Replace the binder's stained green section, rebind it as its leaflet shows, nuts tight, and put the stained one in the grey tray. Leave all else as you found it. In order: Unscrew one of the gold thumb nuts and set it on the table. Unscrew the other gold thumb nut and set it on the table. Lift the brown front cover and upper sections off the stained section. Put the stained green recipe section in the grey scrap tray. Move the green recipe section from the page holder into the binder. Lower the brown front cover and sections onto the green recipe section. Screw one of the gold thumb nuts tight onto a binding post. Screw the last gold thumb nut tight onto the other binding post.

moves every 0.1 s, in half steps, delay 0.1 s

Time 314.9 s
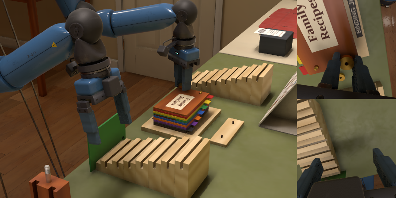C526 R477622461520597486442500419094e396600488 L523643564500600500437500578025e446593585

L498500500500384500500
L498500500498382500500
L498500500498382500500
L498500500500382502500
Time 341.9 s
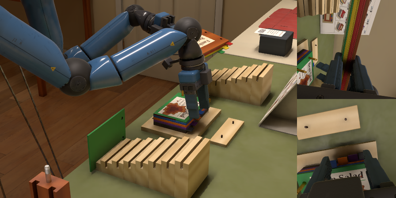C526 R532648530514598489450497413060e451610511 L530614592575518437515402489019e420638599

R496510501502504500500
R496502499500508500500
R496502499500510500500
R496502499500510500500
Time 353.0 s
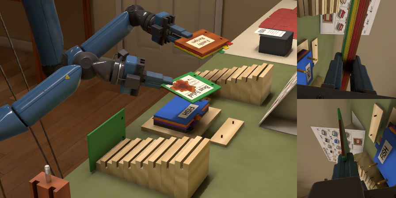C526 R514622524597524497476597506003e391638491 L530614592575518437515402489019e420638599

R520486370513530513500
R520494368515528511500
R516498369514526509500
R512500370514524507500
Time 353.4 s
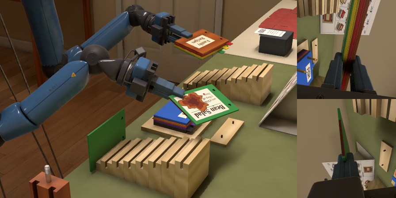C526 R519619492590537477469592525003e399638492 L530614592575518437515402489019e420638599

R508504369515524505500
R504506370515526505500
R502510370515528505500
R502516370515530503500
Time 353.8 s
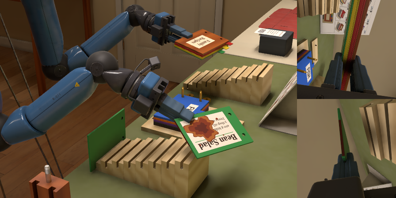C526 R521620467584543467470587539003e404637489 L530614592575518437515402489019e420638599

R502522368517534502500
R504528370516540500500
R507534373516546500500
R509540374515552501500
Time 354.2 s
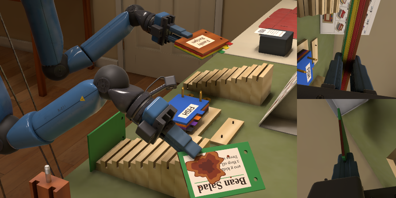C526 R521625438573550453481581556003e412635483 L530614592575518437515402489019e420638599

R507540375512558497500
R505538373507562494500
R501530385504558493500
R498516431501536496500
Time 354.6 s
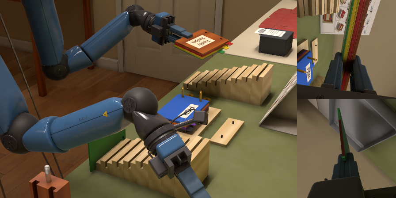C526 R523634410548554431509575566003e424630476 L530614592575518437515402489019e420638599

R497504478500512498500
hold
R499496502
hold
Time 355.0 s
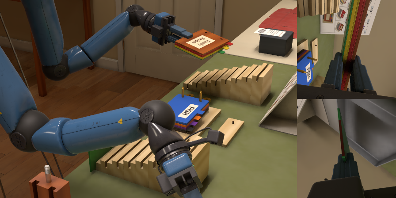C526 R523636401538554425521574564003e429627473 L530614592575518437515402489019e420638599

hold
R502500500
R502500500
hold
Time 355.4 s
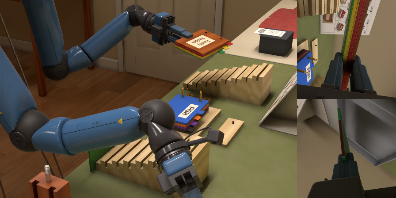C526 R523636401538554425521574564003e429627473 L530614592575518437515402489019e420638599

hold
hold
R498500500
hold
hold
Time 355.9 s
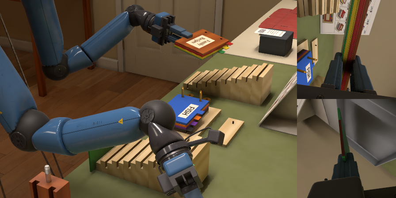C526 R523636401538554425521574564003e429627473 L530614592575518437515402489019e420638599

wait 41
R502516500
R503534497
R503540497
R501538498500500500522
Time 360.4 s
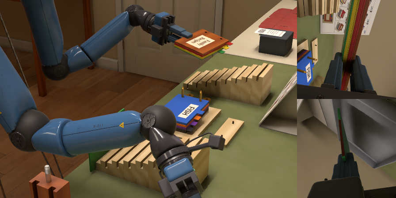C526 R524640401538554425521574564003e429627473 L530614592575518437515402489019e420638599

R500522498
R500506500
hold
hold
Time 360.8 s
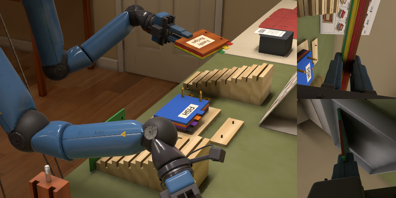C526 R524646400538554425521574564010e429627473 L530614592575518437515402489019e420638599

hold
R498502500
R500516510507500496500
R503534520513500495500
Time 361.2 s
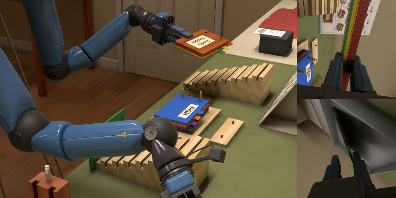C526 R524646400538554425521574564025e429627474 L530614592575518437515402489019e420638599

R503542522518500496500
R501538522518500496500
R493514522
R488488526503500497500
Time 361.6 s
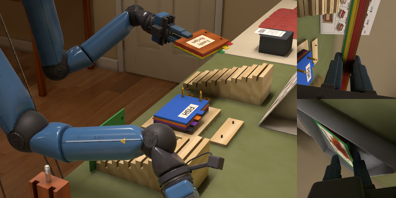C526 R525654405540561432523565572025e428628474 L530614592575518437515402489019e420638599

R484476526
R483476525
R491486514
hold
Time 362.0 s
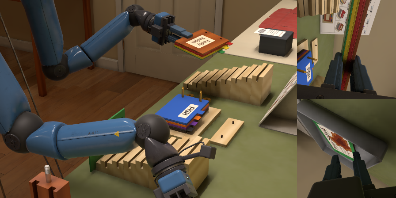C526 R522650411541562433524564573025e424630477 L530614592575518437515402489019e420638599

R500500498
hold
hold
hold
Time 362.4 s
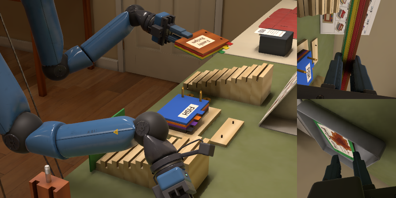C526 R522650411541562433524564573025e424630477 L530614592575518437515402489019e420638599

R498498500
R498498500
R498498500
hold
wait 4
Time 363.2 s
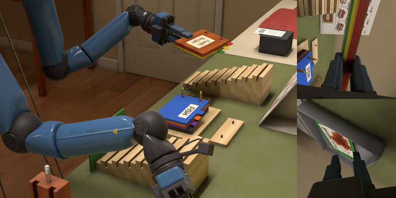C526 R521650411541562433524564573025e424630477 L530614592575518437515402489019e420638599

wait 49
R500442498474470504505
R498388499448440506500
R487378505433436512500
R478392511422442517500
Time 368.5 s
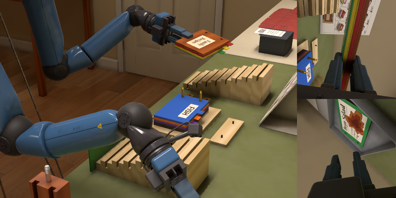C526 R521635411558546433502581558025e418632478 L530615592575518437515402489019e420638599

R476412518414448520500
R473428525409456524500
R471434534405466516500
R466436539406474504500
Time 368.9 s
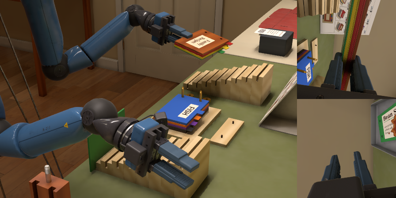C526 R516616416577514438476597493030e404637482 L530614592575518437515402489019e420638599

R463444544419480488500
R464452548434482474500
R461462550447484467500
R455466554450486464500
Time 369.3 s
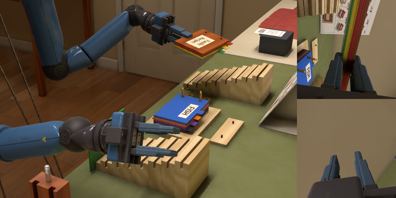C526 R508604426584473453491578438030e391638488 L530614592575518437515402489019e420638599

R450466557437492468500
R446464558420504474500
R447470564407516479500
R452476567401526480500
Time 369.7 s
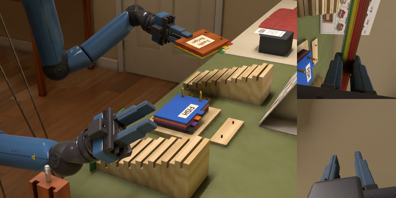C526 R497597439576438479504537407030e384638492 L530614592575518437515402489019e420638599

R458488565399532481500
R462498565398536479500
R466508566400538477500
R468518565403538474500
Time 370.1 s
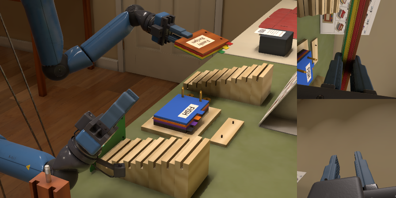C526 R488595453565426515479463409030e385638492 L530614592575518437515402489019e420638599

R468528565404536467500
R467538568401534466500
R465546570402530462500
R463554570402526460500
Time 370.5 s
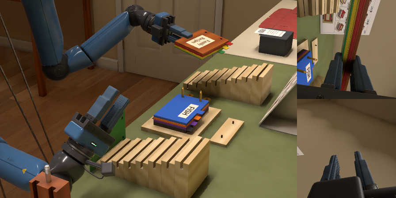C526 R481601468557436551446424465030e387638490 L530614592575518437515402489019e420638599

R463560568402522458500
R462564567400516458500
R461568561400512460500
R461570552400508460500
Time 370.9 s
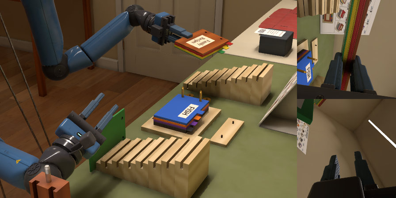C526 R473615483552469580422444528030e386638491 L530614592575518437515402489019e420638599

R460570538399504462500
R460564524405500465500
R476538510442498479500
R493512504480498494500
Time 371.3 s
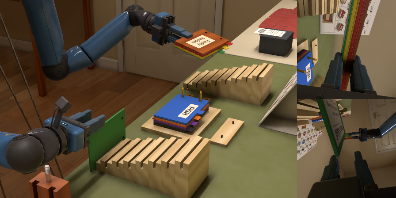C526 R465629490552514584415497553030e381638497 L530614592575518437515402489019e420638599

R498502500
hold
hold
hold
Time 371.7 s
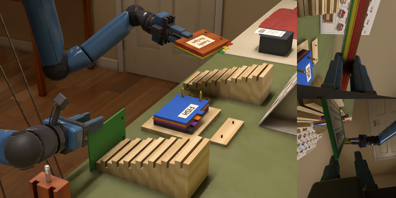C526 R464630490551517584415499552030e380638497 L530614592575518437515402489019e420638599

hold
hold
hold
R500500500
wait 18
R505534497498496499500
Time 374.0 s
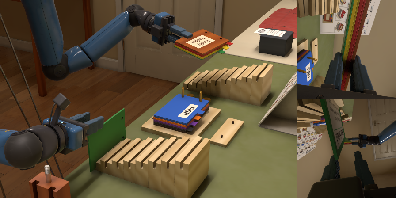C526 R464630491551517584415499552030e380638497 L530614592575518437515402489019e420638599

R508568492498494499500
R505566495
R501548498500498500470
R500526500
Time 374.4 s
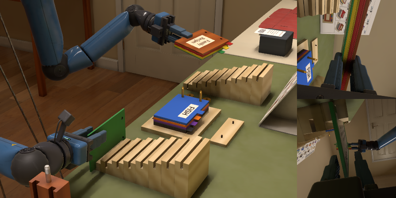C526 R466640490549517585413500550030e381638496 L530614592575518437515402489019e420638599

hold
hold
hold
hold
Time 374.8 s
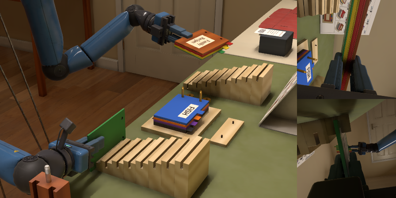C526 R466644490549518586413500549009e381638496 L530614592575518437515402489019e420638599

R498496500
R498478500
R500456500501502504500
R507438504512504524500
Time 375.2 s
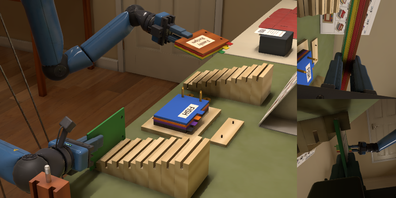C526 R466642490549518585413500550008e381638496 L530614592575518437515402489019e420638599

R515428513521506546500
R531442526526508559500
R546462538527508563500
R557480550529508563500
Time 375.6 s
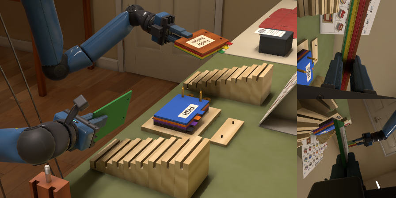C526 R470628493547522586420468551008e385638493 L530614592575518437515402489019e420638599

R564492555529510563500
R567496556528510565500
R569496558528510565500
R569496558528510565500
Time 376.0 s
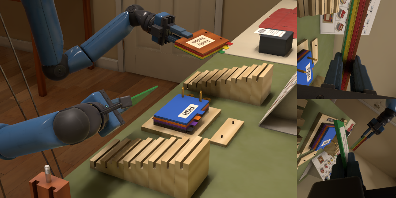C526 R484626505540525588451425543008e393638487 L530614592575518437515402489019e420638599

R567496556528510565500
R565500557525510562500
R564504555524508556500
R560510552515506536500
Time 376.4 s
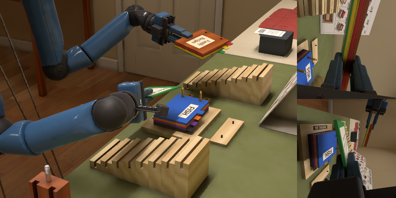C526 R499625517534525591496404527008e406636485 L530614592575518437515402489019e420638599

R555518549
R552522545
R551524543
R551528543
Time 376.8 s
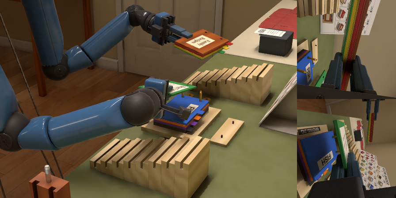C526 R511628529532524592512403521008e416634486 L530614592575518437515402489019e420638599

R549526542
R529516526
hold
R500502498
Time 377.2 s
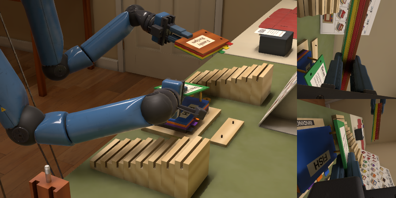C526 R521633537532524591512403521008e423631488 L530615592575518437515402489019e420638599

R500500498502500500500
hold
hold
hold
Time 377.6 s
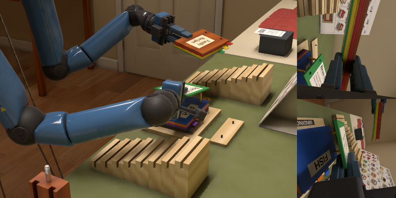C526 R521633537533523592512403520008e423631488 L530614592575518437515402489019e420638599

R498498499
R498498499
hold
hold
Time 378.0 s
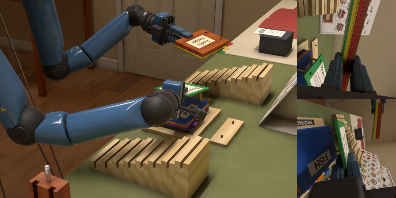C526 R521633537533523592512403521008e423631488 L530614592575518437515402489019e420638599

hold
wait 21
R500500500496500501500
R500502500495498503500
R500504500497498503500
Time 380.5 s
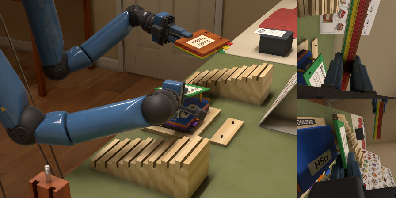C526 R521633537532525591513403522008e423631488 L530614592575518437515402489019e420638599

R500510500
R498512500
R498514500
R498516500
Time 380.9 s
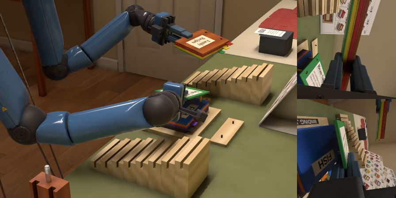C526 R521636537531527591514404523008e424631488 L530614592575518437515402489019e420638599

R498520500
R500522498
R500522498
R500512500
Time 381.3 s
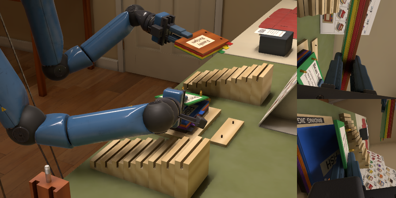C526 R521641537531526591513404523008e423631488 L530614592575518437515402489019e420638599

R498504500
hold
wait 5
R500498500500500500518
hold
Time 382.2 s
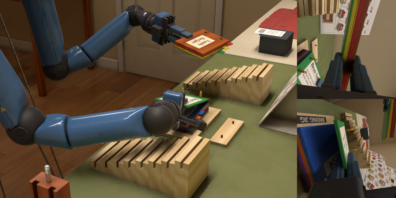C526 R521642537532526591513404523008e423631488 L530614592575518437515402489019e420638599

hold
hold
hold
hold
hold
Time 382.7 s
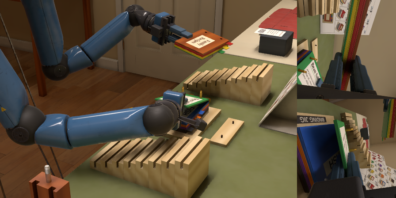C526 R521642537532527591514404523008e423631488 L530614592575518437515402489019e420638599

hold
R498500499498500500500
R491502490486500501500
R485506479472500503500 L500498498
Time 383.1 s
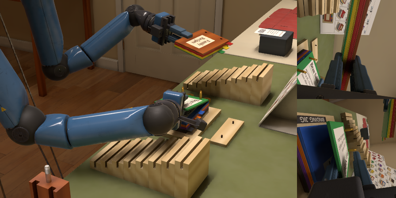C526 R521642537532527591514404524026e423631488 L530614592575518437515402489019e420638599

R483508471468500504500 L505504468500492498500
R480508470468500505500 L510514432500482498500
R480508470473500506500 L510520411500476498500
R482508469477500507484 L507518408500476498500
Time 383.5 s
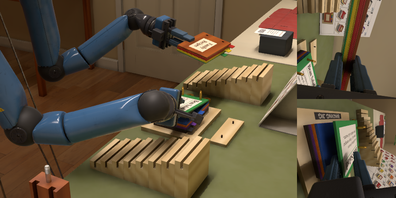C526 R518643531531548582516412545026e421632488 L532616585579518442516402490019e415638596

R492500465485502506500 L493520411500482498500
R503486462493508504500 L476522415500488498500
R517482459499516502500 L455526422500496498500
R530486460500522500500 L438526430498506499500
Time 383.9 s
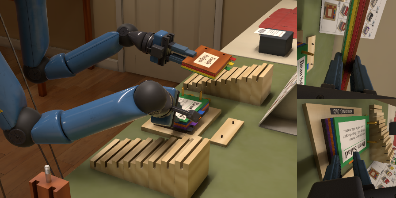C526 R516643522532558575523419554011e422632486 L529622563587518455517402492019e401638596

R536488461501524498500 L429528435498510499500
R536488461501526498500 L430528439500510498500
R525492474500518500500 L445534451500508500500
L467538467
